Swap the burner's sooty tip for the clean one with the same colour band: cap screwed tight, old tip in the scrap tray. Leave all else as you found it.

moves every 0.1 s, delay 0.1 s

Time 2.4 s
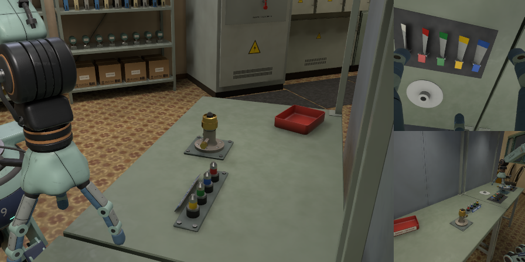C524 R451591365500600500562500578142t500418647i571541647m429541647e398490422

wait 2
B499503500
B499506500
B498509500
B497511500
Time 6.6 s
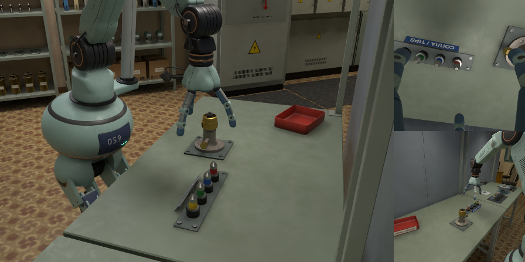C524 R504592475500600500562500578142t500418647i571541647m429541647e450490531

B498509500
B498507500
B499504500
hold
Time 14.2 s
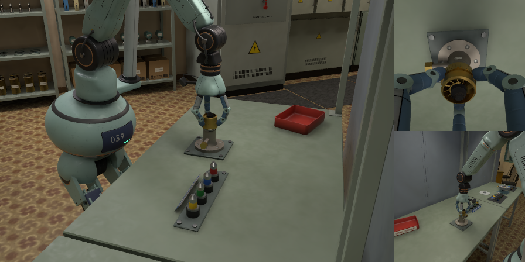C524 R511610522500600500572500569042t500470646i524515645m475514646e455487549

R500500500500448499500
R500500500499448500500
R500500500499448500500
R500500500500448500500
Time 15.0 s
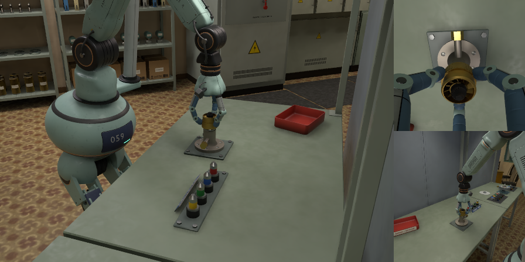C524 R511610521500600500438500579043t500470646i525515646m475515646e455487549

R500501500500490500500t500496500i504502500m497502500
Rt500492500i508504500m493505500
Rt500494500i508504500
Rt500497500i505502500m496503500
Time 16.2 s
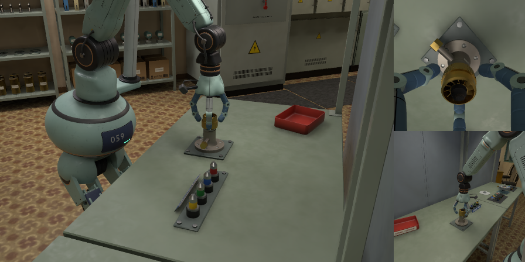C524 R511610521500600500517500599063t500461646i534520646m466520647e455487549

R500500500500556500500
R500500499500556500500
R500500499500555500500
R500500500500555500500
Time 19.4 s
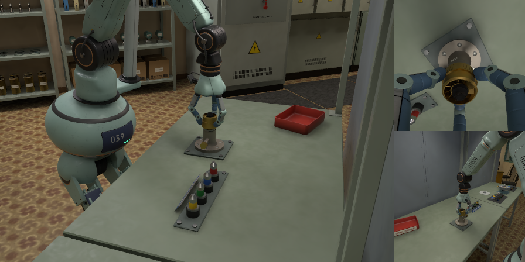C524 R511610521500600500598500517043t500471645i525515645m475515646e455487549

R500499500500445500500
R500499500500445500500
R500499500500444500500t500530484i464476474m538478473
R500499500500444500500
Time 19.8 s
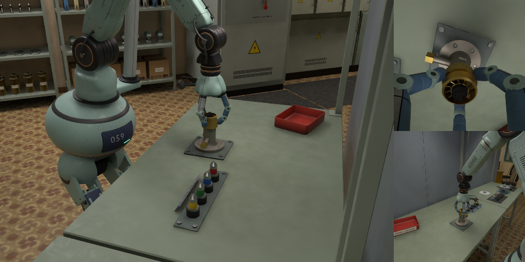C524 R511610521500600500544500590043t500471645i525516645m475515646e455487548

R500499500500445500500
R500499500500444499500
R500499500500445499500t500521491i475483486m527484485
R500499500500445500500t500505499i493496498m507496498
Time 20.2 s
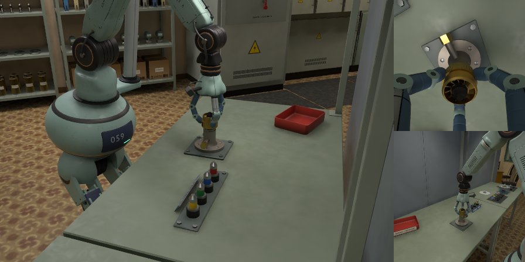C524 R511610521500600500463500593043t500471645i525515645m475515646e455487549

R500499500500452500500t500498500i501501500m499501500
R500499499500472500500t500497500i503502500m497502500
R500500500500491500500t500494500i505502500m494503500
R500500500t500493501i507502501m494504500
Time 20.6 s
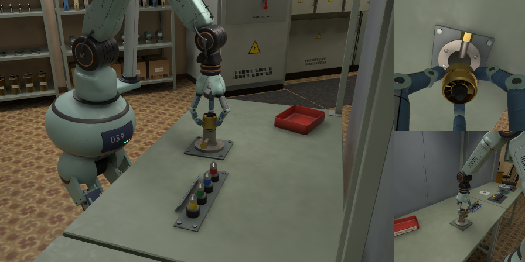C524 R511610521500600500420500560049t500468646i527518646m471517646e455487549

Rm495503500
R500500500500507500500m498501500
R500500500500528500500
R500500500500547500500
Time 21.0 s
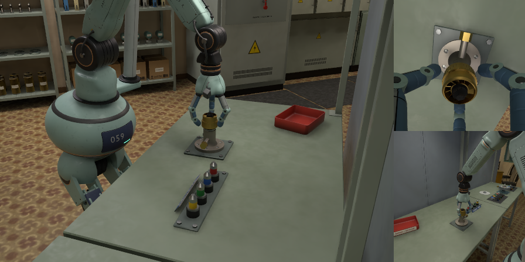C524 R511610521500600500426500567061t500462647i533519647m466520646e455487549

R500500500500554500500
R500500500500554500500t500499500
R500500500500555500500
R500500500500555500500
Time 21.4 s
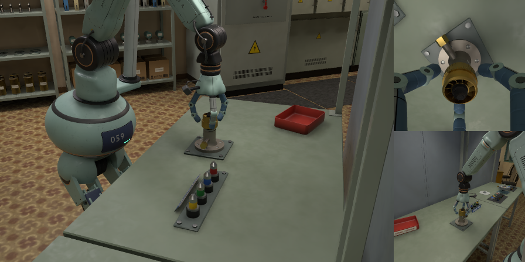C524 R511610521500600500487500599062t500462647i534519647m466520646e455487549

R500500500500555500500
R500500500500555500500
R500500500500555500500
R500500500500556500500
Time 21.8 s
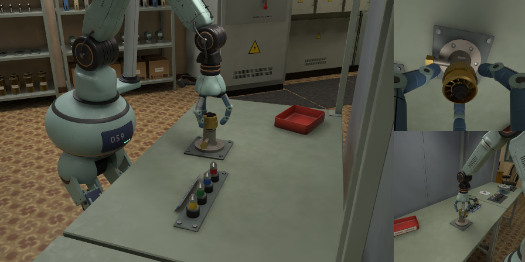C524 R511610521500600500564500577062t500461647i534519647m466520646e455487549

R500500500500555500500
R500500500500555500500
R500500500500555500500
R500500500500555500500
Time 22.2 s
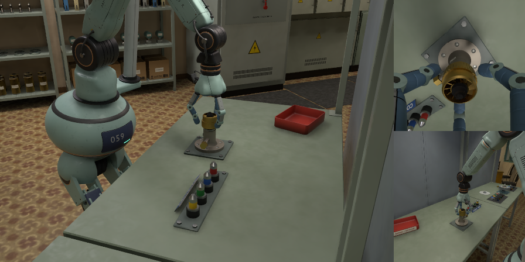C524 R511610521500600500600500493062t500461647i534519647m466520646e455487549

R500500500500555500500
R500500500500555500500
R500500500500555500500
R500500500500556499500
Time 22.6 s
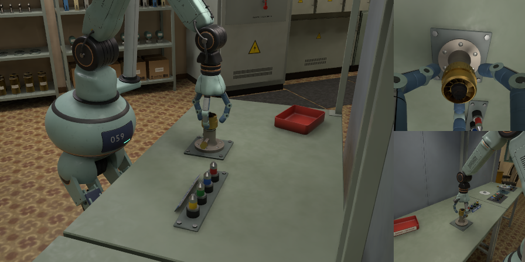C524 R511610521500600500562500422062t500461647i534519647m466520646e455487549

R500500500500557499500
R500500500500556500500
R500500500500555500500
R500500500500555500500t500508500i493496500m507496500
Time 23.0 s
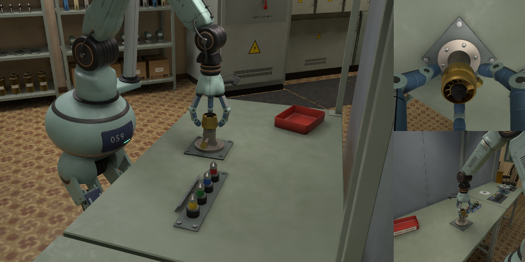C524 R511610521500600500483500401062t500461647i534519647m466520646e455487549

R500500500500556500500t500512500i490494500m510494500
R500500500500541500500t500511500i490494500m510494500
R500500500500499500500t500506498i492495497m508496497
R500500500500462500500t500518492i477487488m523486488
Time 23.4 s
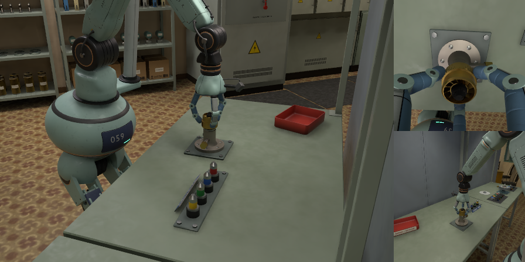C524 R511610521500600500428500431046t500469647i527515647m473516647e455487549

R500500500500447500500t500530484i464479475m536479476
R500499500500444500500t500533482i462477472m538478473
R500499500500444500500i463477473m538479473
R499499499500444500500
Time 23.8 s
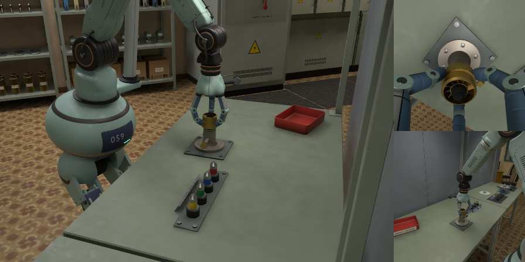C524 R511610521500600500496500400043t500471646i524516646m474514646e455487549

R499499499500444500500i464476473
R500499499500444500500
R500499499500445500500
R500499499500445500500
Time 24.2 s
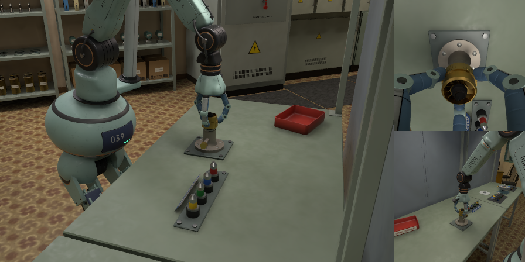C524 R511610521500600500564500423042t500471645i525515646m475515645e455487549

R500499499500445500500
R500499499500444500500
R500499499500445500500
R500499499500445500500
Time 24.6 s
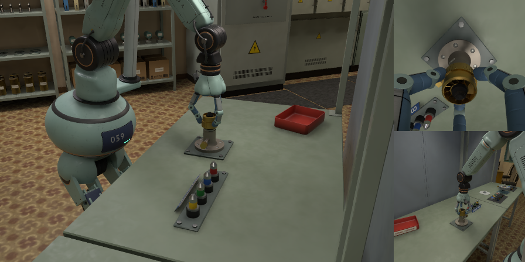C524 R511610521500600500600500507042t500471645i525515646m475515645e455487549

R500499499500445500500
R500499499500444500500
R500499499500444500500
R500499499500444500500
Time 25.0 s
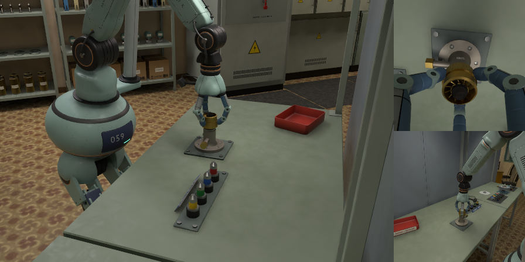C524 R511610521500600500562500578042t500471645i525516646m475515645e455487549

R500499500500444500500t500530484i464475473
R500499500500444500500
R500499500500444500500
R500499500500445500500t500521491i474482485m527485486
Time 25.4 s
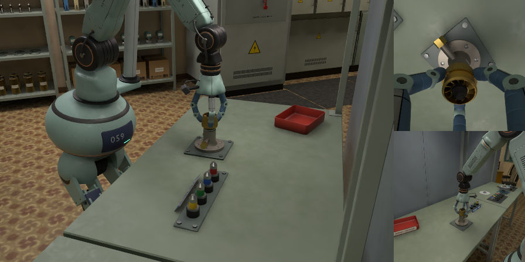C524 R511610521500600500484500599042t500471645i525515646m475515645e455487549

R500499500500443500500t500505498i493495498m507496498
R500499500500452500500t500499500i501501500m499501500
R500499500500472500500t500497500i503502500m497502500
Rt500494500i506503500m495503500
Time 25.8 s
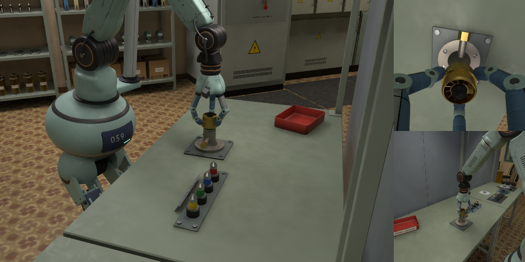C524 R511610521500600500424500565046t500469646i526516646m473516646e455487549

R500500500500499499500t500492500i508503500m494504500
Rt500495500i506502500m495503500
Rt500498501
R500500500500507501500m499500501
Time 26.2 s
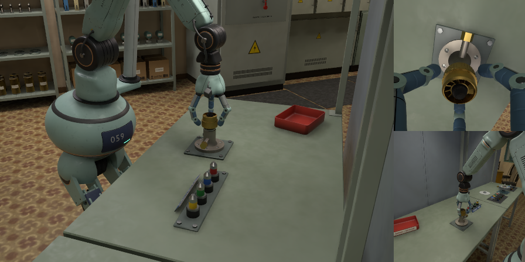C524 R511610521501600500419500559062t500462646i534520646m467520646e455486549

R500500500500527500500
R500500500500545500500
R500500500500553500500
R500500500500553500500t500499500
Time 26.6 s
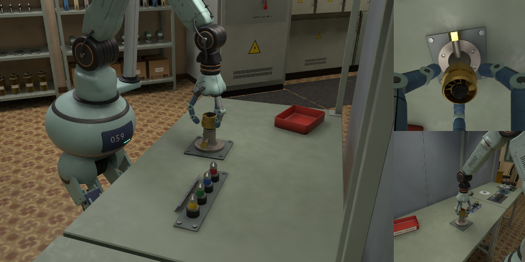C524 R511610521500600500447500585062t500462647i534520646m466519647e455486549

R500500500500553500500
R500500500500553500500
R500500500500554500500
R500500500500554500500
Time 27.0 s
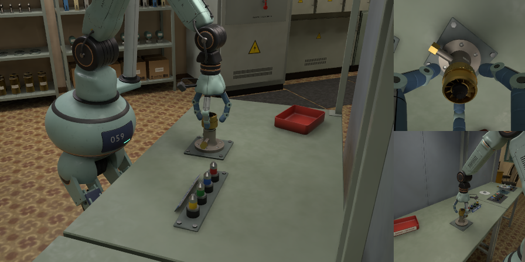C524 R511610521500600500534500594063t500461647i534520646m466519647e455486549

R500500500500554500500
R500500500500553500500
R500500500500553500500
R500500500500554500500
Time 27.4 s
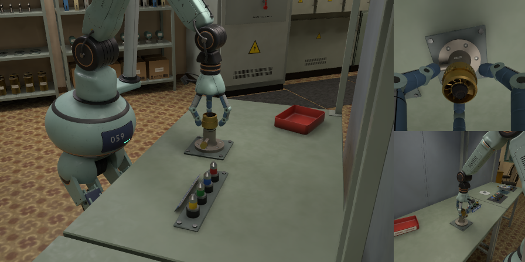C524 R511610521500600500592500540063t500461647i534520646m466519647e455486549

R500500500500553500500
R500500500500554500500
R500500500500554500500
R500500500500554499500
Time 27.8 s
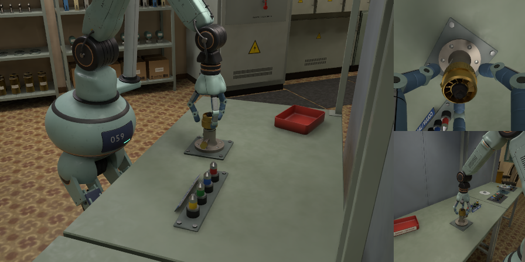C524 R511610521500600500596500471063t500461647i534520646m466519647e455487549

R500500500500554499500
R500500500500553500500
R500500500500554500500
R500500500500555500500t500508500i493496500m508496500
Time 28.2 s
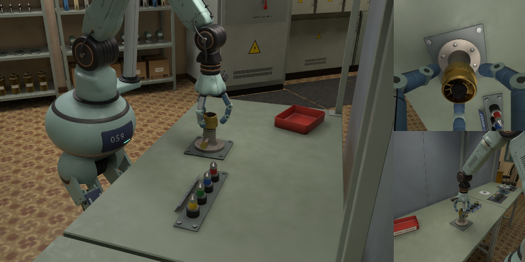C524 R511610521500600500536500407063t500461647i534520646m466519647e455486549

R500500500500554500500t500512500i490494500m511494500
R500500500500540500500t500511500i490494501
R500500500500499500500t500502500i496498500
R500500499500463500500t500510497i490494496m512493495
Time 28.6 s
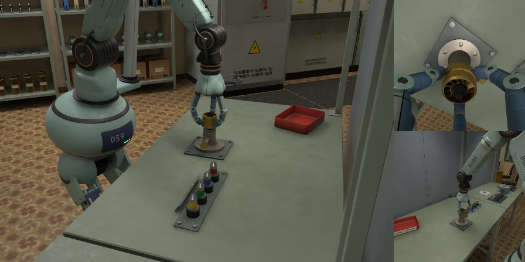C524 R511610521500600500474500404047t500469647i527516647m473516647e455487549

R500500499500449500500t500522490i475484486m528484485
R500499500500447500500t500533483i464478475m539478473
R500499500500446500500t500534482i463478474m540479472
R500499500500446500500t500534481i462477472m541478470
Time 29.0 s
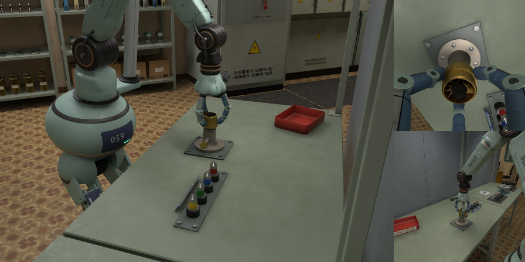C524 R511610521500600500538500407043t500471646i525515646m474514647e455486549

R500498500500446500500
R500498500500446500500t500533482i461477472
R501498500500446500500
R500498500500446500500
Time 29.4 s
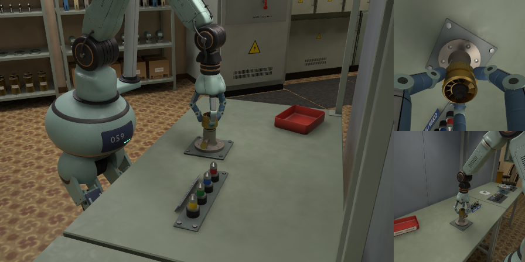C524 R511610521500600500593500464042t500471646i525515646m475514646e455486549

R500498500500447500500
R500498500500447501500
R500498500500447501500
R500498500500447500500
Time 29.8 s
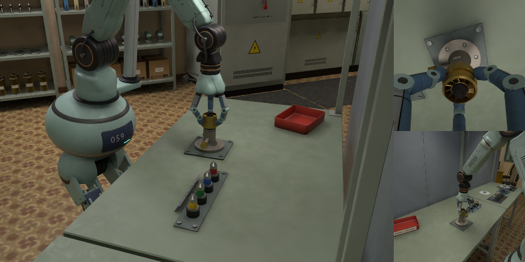C524 R511609521500600500585500552042t500472646i525515646m475514646e455486549

R500497500500447500500
R500497500500446501500
R500497500500446501500
R500497500500447500500
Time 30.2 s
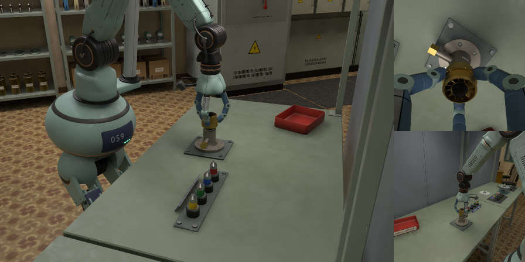C524 R511609521500600500521500598042t500472646i525515646m475514646e455486549

R500497500500446500500
R500497500499446500500
R500497500499446500500
R499498500500452500500
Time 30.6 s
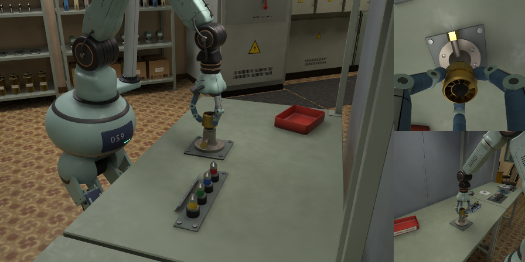C524 R512609521501600500444500583042t500472646i525515646m475515646e454486549

R499499499500474501500
R500500499500492501500
R500500500500499500500
Rt500532483i462476471m541478470
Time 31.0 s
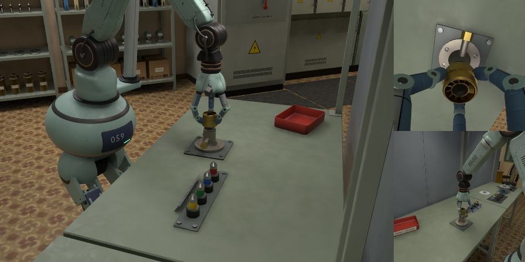C524 R511609521500600500419500559042t500472646i525515646m475515646e455486549

hold
R500496499
R499487499
R499476499
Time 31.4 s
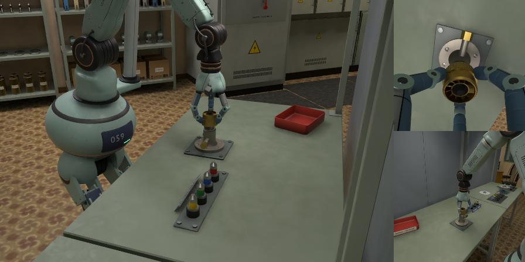C524 R511607521500600500419500559042t500472646i526515646m476515646e454486549

R500468501
R500465505
R499470516i460479471m538476471
R498477529
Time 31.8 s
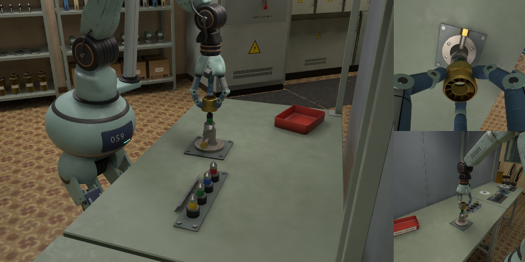C524 R511594523500600500420500559042t500472646i526513646m477516646e448482553

R497488541
R496498548
R496507549
R497517544
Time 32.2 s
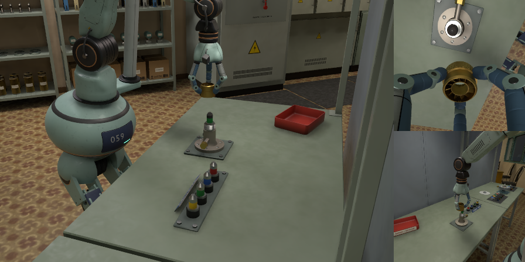C524 R510590541500600500419500559042t500472646i526514646m476515646e441478559

R498530534
R498542524
R499547512
R500549505
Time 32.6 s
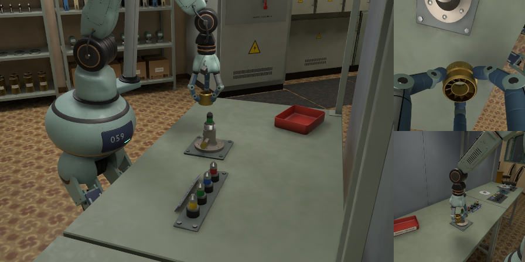C524 R509605554500600500419500559042t500472646i526514646m476515646e446480561

R500546502
R499540500i460479471m538475471
R499529500
R500520500
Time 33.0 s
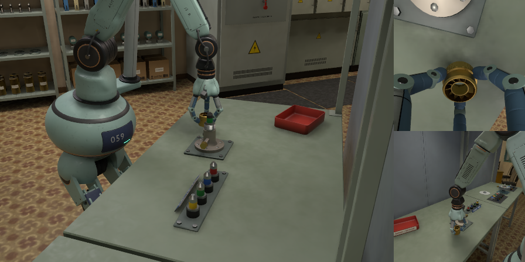C524 R509624555499600500420499559042t500472646i525514646m476515646e461487559

R500514500
R500510500t500522490i472485484m528483484
R500505500t500505499i493496498m508496498
Rt500498500i501500500m499501500
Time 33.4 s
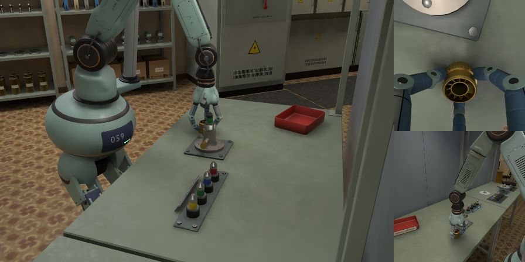C524 R509630555500600500420500559042t500471646i525515646m475514646e466491557

R500502500t500497500i503501500m497501500
Rt500494500i505503500m494503500
Rt500491500i507505500m492505500
Rt500493500i506504500
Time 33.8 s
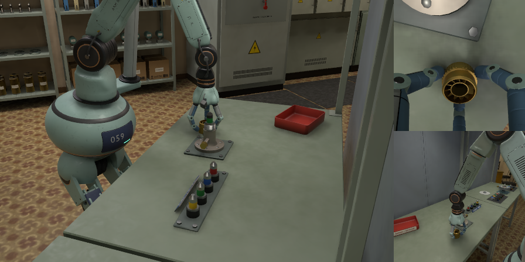C524 R509630555500600500420500559053t500466646i530517646m470517646e466491557

Rt500497500i503502500m497502500
hold
hold
R500488500
R500475500500501500500t500505500i496497500m505497500
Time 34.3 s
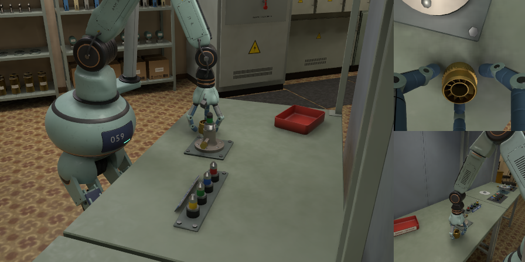C524 R509630555500600500420500559063t500461646i534520646m466520646e467491557

R500462500500502500500t500511500i490494500m510494500
R500452499500503500500t500511500m510494500
R500447497500504500500t500501500i499499500m502499500
R500448492500504500500t500505499i493496498m507496498
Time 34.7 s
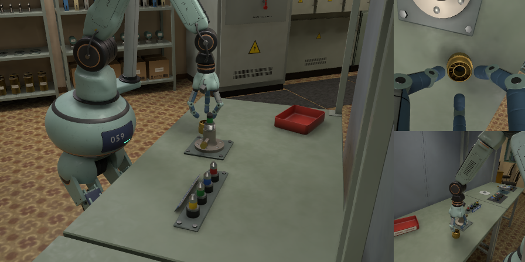C524 R509615555500600500421500562045t500470646i526515646m474515646e455484560

R502454479500504501500t500501500i499499500m502499500
R503463467500504501500t500506499i493496498m507496498
R504478456500503501500t500501501i499500501m500500501
R504492448500503500500t500502500i497498500m504498499
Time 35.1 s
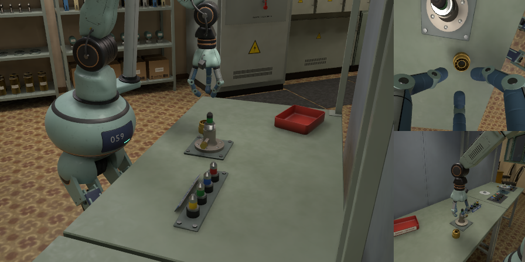C524 R509595547500600500425500566036t500473646i523513645m478513646e442478560

R504506446500503500500t500498501i502501501m498501501
R504514452499504500500t500500501i501501501
R503523469499503500500
R501528487499502500500t500504500i497498501m502498501
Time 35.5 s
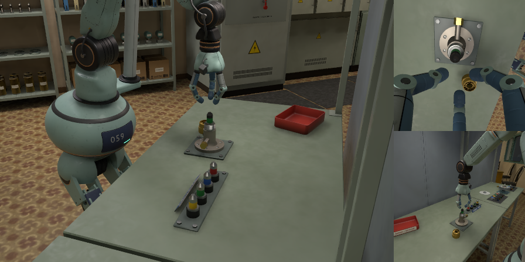C524 R511595525500600501429500570035t500474647i522513646m479512646e447481554

R500525496t500504499i496498499m504498499
R500517499499501500500t500503500i497498500m503498500
R500509500t500505499i495497498m505497498
Rt500499500i501500500m499500500
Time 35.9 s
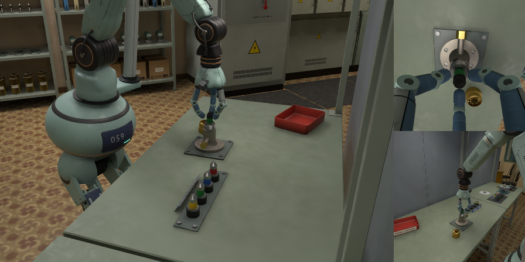C524 R511605521500600500430500572029t500478646i519511646m481511646e453485550

Rt500499501i501500501m499501501
Rt500504500i498499501m502499501
Rt500505500
R500501500t500506500i495498500m504498500
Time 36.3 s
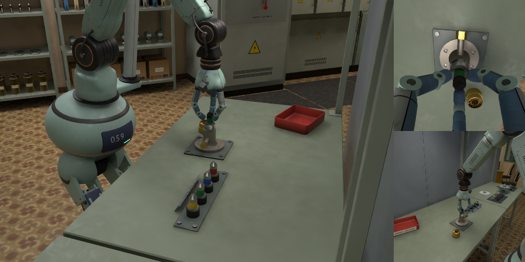C524 R511606521500600500430500572024t500481647i518510647m482510647e453485550

Rt500504500i496497500m504498500
Rt500502499i497498499m503499499
Rt500506497i492495496m508495496
Rt500510494i487492492m514492492
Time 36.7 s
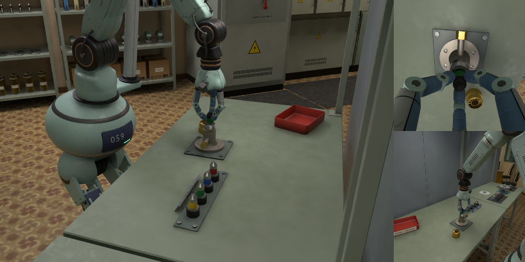C524 R511606521500600500430500572017t500484647i514508647m485509647e453485550

Rt500512494i485492491m515491491
hold
hold
R500489500
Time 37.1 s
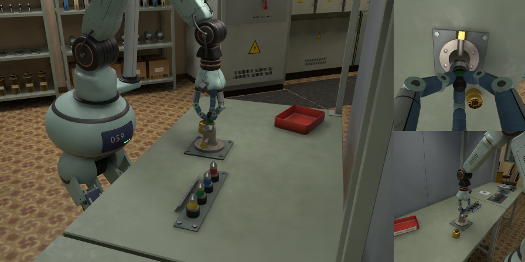C524 R511606521500600500430500572014t500486646i513507646m486508646e453485550

R502479501
R508476505
R517479511
R531487518
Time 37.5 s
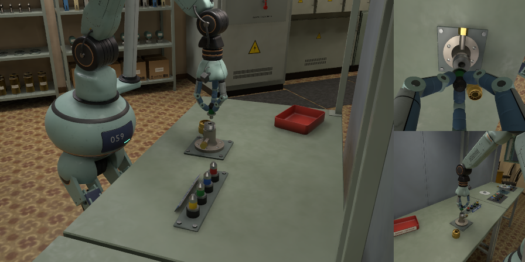C524 R514598523500600500430500572014t500486646i513507646m486508646e450483552

R541498523500500499500
R545504525500500498500
R544505526501500497500
R545505527501500496500
